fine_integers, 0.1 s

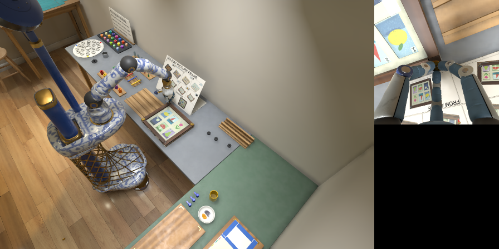R 554 -64 888, -1 1 -100, 69 72 0, 9, tips 0 -12 146, 10 5 146, -12 7 145. Base. Camera -1 -1119 2186, 34 48 -81, 82 -57 0
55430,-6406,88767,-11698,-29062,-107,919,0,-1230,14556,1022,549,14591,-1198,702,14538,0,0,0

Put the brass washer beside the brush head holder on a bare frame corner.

55406,-6438,88253,-11704,-29070,-109,0,0,-199,13984,-472,-242,13602,114,-75,13738,0,-1,0
